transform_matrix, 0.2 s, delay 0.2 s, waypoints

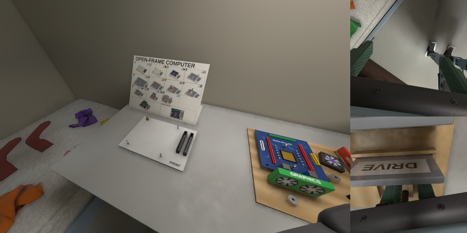R 254 -839 23, 0 0 -100, 94 -35 0, 22. L 358 460 102, -1 0 -100, 0 -100 0, 110. Base. Camera 222 -14 438, 74 -13 -66, -17 -99 0
right matrix: 0.349 0.937 -0.002 0.254 0.937 -0.349 0.003 -0.839 0.003 -0.003 -1.000 0.023; gripper: 0.022
left matrix: 1.000 0.000 -0.007 0.358 0.000 -1.000 -0.003 0.460 -0.007 0.003 -1.000 0.102; gripper: 0.110
base: 0.000 0.000 0.000

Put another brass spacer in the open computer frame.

right matrix: 0.349 0.937 -0.001 0.253 0.937 -0.349 0.004 -0.839 0.003 -0.003 -1.000 0.022; gripper: 0.010
left matrix: 1.000 0.000 0.000 0.358 0.000 -1.000 -0.001 0.460 0.000 0.001 -1.000 0.103
